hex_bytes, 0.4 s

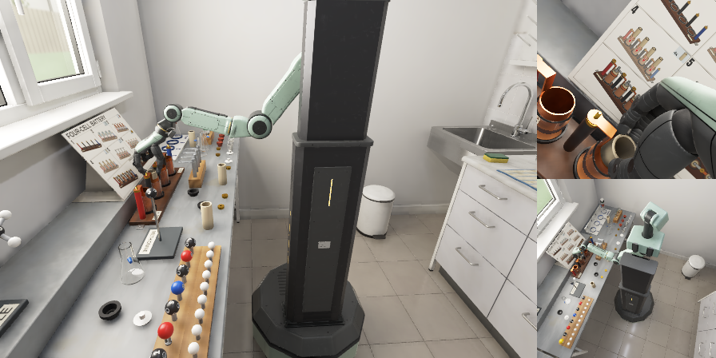R -486 487 1079, 1 100 0, -97 1 -24, 31, tips 20 29 149, 31 79 150, 8 81 150, -13 52 67. Base. Camera 627, 0 44 90, 100 -1 0

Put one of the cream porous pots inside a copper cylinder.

800808889800800800DAB800800800800800800800800800800800800800800800
